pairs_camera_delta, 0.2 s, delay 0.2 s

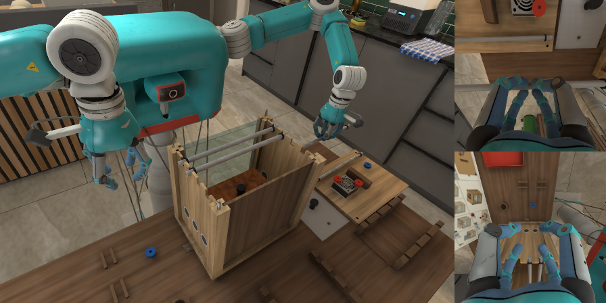R -184 35 445, -8 75 66, 20 -63 75, 43, tips 0 -28 123, 28 0 123, 0 28 123, -28 0 123. L 334 -53 884, -11 76 64, -20 62 -76, 12, tips 0 12 121, 13 0 121, 0 -13 121, -13 0 122. Base. Camera 650, 7 -75 -66

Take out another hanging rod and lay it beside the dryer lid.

R: position x=+0 y=+0 z=+0 grip=+1 index index_x=-1 index_y=+0 index_z=+0 middle middle_x=+0 middle_y=-1 middle_z=+0 ring ring_x=+0 ring_y=+0 ring_z=+0 | L: position x=-7 y=+72 z=+63 rotation rx=-0.2 ry=+0.0 rz=-0.1 grip=-12 thumb thumb_x=+0 thumb_y=-10 thumb_z=-6 index index_x=-19 index_y=-2 index_z=-13 middle middle_x=+0 middle_y=+19 middle_z=-12 ring ring_x=+21 ring_y=-2 ring_z=-14 | base forward=+0 left=+0 turn_left=+0.0
